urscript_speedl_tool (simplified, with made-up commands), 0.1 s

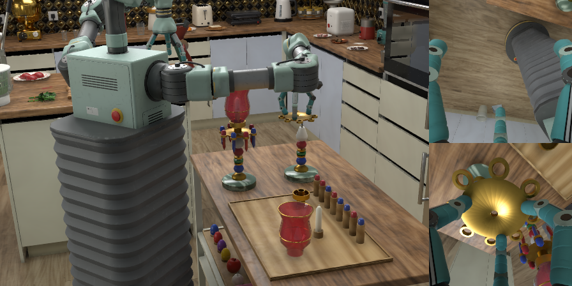R 265 608 1939, -1 100 0, -94 -1 -35, 70, tips 0 -50 146, 33 21 146, -33 21 146. L -201 434 2174, 0 100 0, 83 0 -55, 142, tips 0 82 147, 71 -41 147, -71 -41 147. Base. Camera 883, -1 34 94, 100 4 0

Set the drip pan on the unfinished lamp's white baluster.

right: speedl(in_tool([-0.098, -0.067, 0.040, 0.00, 0.00, 0.07]), a=5)
right: rq_move(157)
right: set_thumb([0.000, 0.000, 0.000])
right: set_index([0.000, 0.000, 0.000])
right: set_middle([0.000, 0.000, 0.000])
left: speedl(in_tool([0.000, 0.000, 0.000, 0.00, 0.00, 0.00]), a=5)
left: rq_move(0)
left: set_thumb([0.000, 0.000, 0.000])
left: set_index([0.000, 0.000, 0.000])
left: set_middle([0.000, 0.000, 0.000])
set_base([0.000, 0.000, 0.00])
